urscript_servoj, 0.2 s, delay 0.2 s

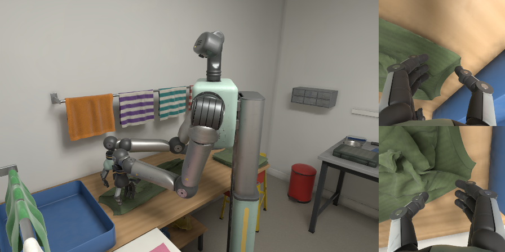R joints 25 -7 -16 75 4 -100 -21, 598 -78 861, 3 1 -100, 82 57 3, 54, tips 0 -37 145, 23 35 147, 0 35 146, -23 35 147. L joints 8 -8 -16 95 -19 -106 -70, 483 54 849, 0 -1 -100, 26 97 -1, 53, tips 0 36 145, 23 -35 147, 0 -35 147, -23 -35 147. Torso joints 836. Base. Camera 63 1017 1550, 9 -95 -30, -100 -10 1
servoj([0.4437, -0.1256, -0.2769, 1.3140, 0.0629, -1.7384, -0.3665]) # right
rq_move(145) # right
set_thumb([0.000, -0.037, 0.145]) # right
set_index([0.023, 0.035, 0.147]) # right
set_middle([0.000, 0.035, 0.146]) # right
set_ring([-0.023, 0.035, 0.147]) # right
servoj([0.1481, -0.1464, -0.2751, 1.6571, -0.3329, -1.8483, -1.2194]) # left
rq_move(147) # left
set_thumb([0.000, 0.036, 0.145]) # left
set_index([0.023, -0.035, 0.147]) # left
set_middle([0.000, -0.035, 0.147]) # left
set_ring([-0.023, -0.035, 0.147]) # left
set_torso([0.836])
set_base([0.000, 0.000, 0.0000])

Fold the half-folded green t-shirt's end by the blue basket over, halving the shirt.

servoj([0.5526, -0.1806, -0.2889, 1.0843, 0.0458, -1.6610, -0.3749]) # right
rq_move(144) # right
set_ring([-0.023, 0.034, 0.147]) # right
servoj([0.1666, -0.1498, -0.2350, 1.6195, -0.4006, -1.8378, -1.3467]) # left
rq_move(145) # left
set_thumb([0.000, 0.037, 0.145]) # left
set_base([0.000, 0.000, 0.0006])
